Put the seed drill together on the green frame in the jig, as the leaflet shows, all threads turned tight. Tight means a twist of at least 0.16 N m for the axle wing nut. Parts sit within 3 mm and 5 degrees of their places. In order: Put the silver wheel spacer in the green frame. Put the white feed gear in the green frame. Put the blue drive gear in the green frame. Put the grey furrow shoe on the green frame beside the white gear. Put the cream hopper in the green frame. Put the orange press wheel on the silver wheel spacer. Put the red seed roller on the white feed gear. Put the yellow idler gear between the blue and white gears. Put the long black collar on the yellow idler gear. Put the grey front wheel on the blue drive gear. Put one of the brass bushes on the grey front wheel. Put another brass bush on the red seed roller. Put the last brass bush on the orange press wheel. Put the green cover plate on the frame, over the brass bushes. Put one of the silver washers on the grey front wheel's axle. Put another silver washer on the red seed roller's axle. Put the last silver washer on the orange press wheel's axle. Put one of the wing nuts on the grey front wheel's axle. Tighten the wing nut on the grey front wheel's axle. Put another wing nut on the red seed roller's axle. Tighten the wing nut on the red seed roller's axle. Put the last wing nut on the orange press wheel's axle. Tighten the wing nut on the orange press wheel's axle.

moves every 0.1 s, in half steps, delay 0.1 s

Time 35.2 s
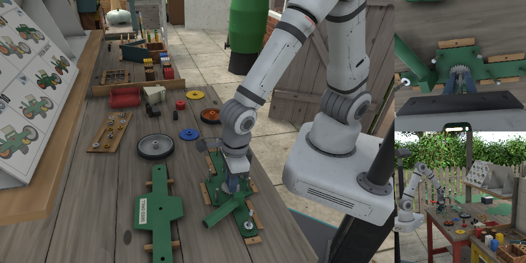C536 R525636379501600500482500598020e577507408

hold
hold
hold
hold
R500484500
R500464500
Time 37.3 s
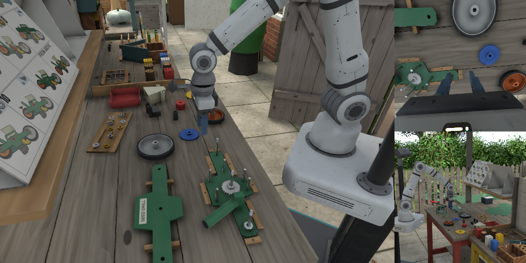C536 R504617424501600500480500598041e580503427

R457510597
R467532576
R476552552
R487554525
R496544509500498502500
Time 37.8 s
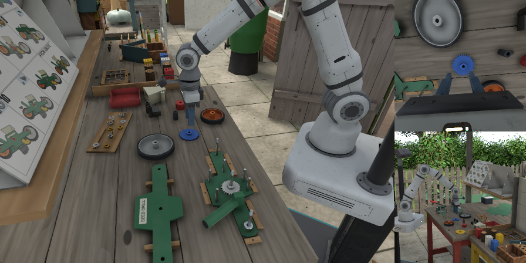C536 R495624444501600500480500598041e569509435

R500528500
R502518500500500500500
hold
R500502500
hold
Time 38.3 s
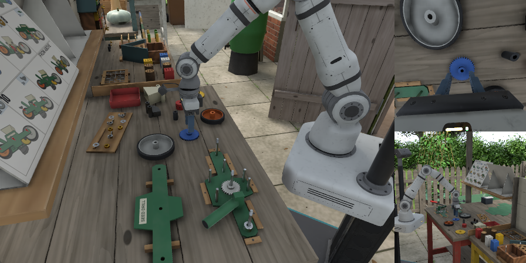C536 R495630445501600500479500598041e565511436

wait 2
R499510504500500500492
R497522507
R497530507
R499530504
R500522502
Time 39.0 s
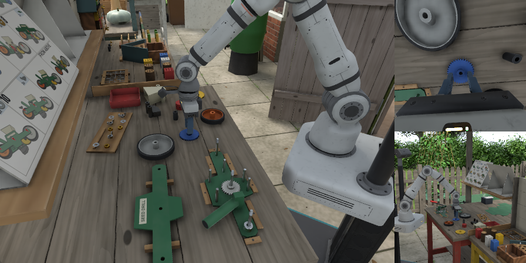C536 R494634446501600500479500598033e562513437

R500514500
R500506500
R500502500
hold
hold
R500500500500500500466
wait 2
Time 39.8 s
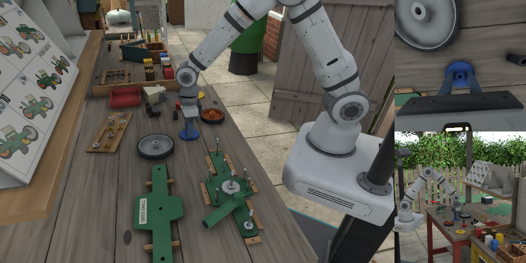C536 R494638446501600500479500598033e560514437

hold
hold
hold
hold
hold
R500484500
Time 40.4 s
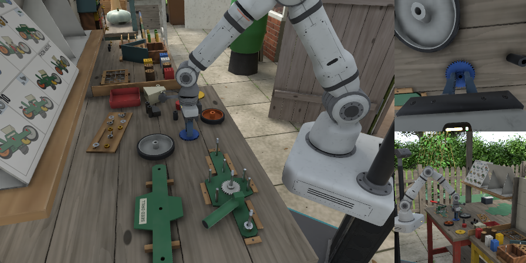C536 R494638446501600500479500598020e560514437

R500468500
R502442498
R505424495
R516414480500498500500
R529420461
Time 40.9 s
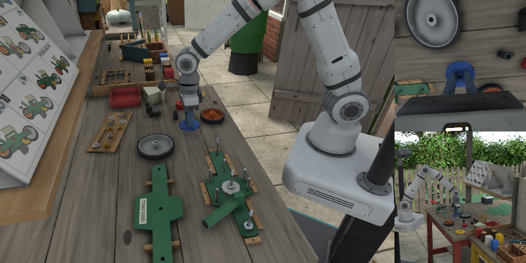C536 R495624445501600500479500598020e566510436

R545444440500496500500
R556472425500494500500
R561488420500494498500
R559494420500494498500
R552496428
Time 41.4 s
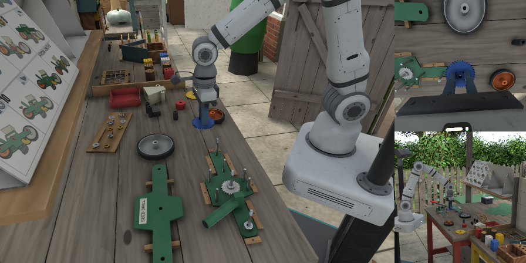C536 R508614428501600501475500597020e583502430

R545500440498496500500
R530508459498496500500
R519516474
R509516486
R503512495
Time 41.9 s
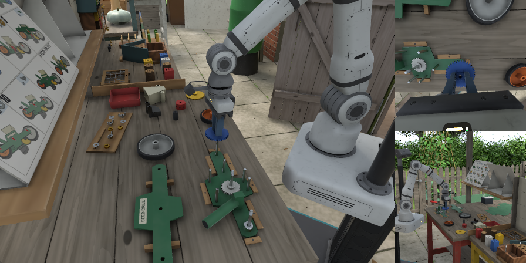C536 R517616416500600500472500596020e590500426

hold
hold
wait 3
R500506500500498498500
R502512500
R502516502
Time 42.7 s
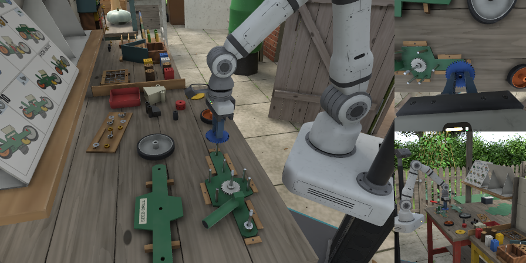C536 R517617415501600500472500596020e588500426

R500514502
R500512500
R500510500
R500506500
hold
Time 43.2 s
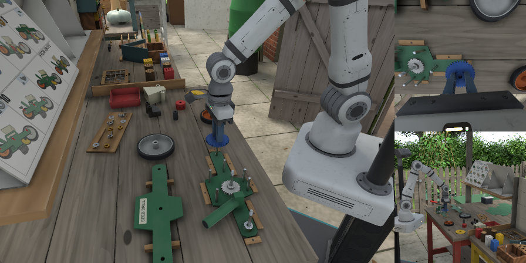C536 R517621415501600500471501596020e586501425

hold
hold
R500510500
R500522500
R500534500
R500538500
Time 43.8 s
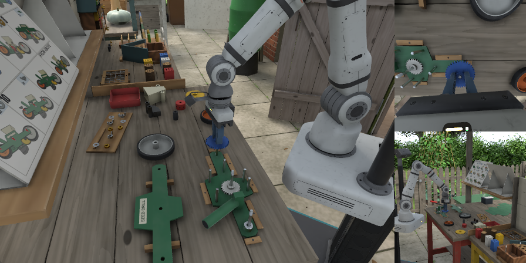C536 R517624416501600500471501596020e584502425

R500540500
R500540500
R500534500
R500526500
R500516500
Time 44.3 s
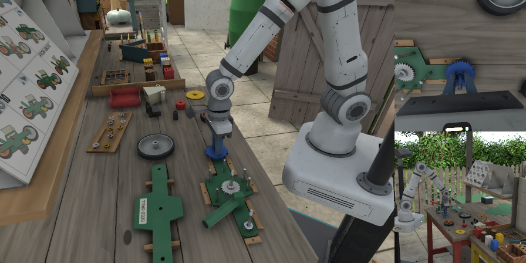C536 R517634415501600500471501596020e577505424

R500510500
hold
hold
hold
R500500500502500500511
hold
